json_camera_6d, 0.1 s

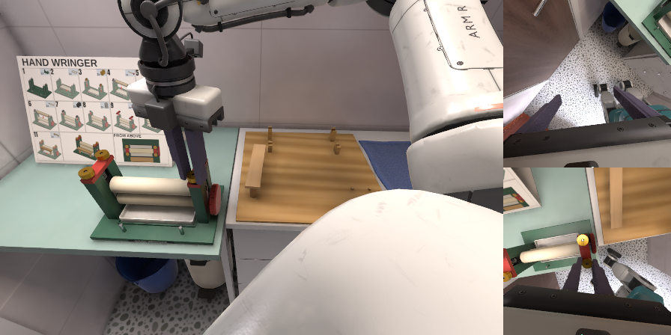R -110 12 423, 0 75 67, 93 24 -27, 24. L -388 194 19, 0 74 67, 67 -50 55, 128. Base. Head -48 42. Camera 1334, 0 -74 -67
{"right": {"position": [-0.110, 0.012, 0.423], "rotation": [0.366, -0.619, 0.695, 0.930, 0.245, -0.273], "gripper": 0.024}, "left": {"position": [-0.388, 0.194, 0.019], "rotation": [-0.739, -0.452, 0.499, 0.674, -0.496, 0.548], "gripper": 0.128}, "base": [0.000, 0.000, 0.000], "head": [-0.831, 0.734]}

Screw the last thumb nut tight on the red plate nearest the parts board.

{"right": {"position": [-0.109, 0.012, 0.425], "rotation": [0.760, -0.432, 0.485, 0.649, 0.509, -0.565], "gripper": 0.012}, "left": {"position": [-0.389, 0.194, 0.020], "rotation": [-0.739, -0.452, 0.499, 0.674, -0.496, 0.548], "gripper": 0.128}, "base": [0.000, 0.000, 0.000], "head": [-0.830, 0.734]}
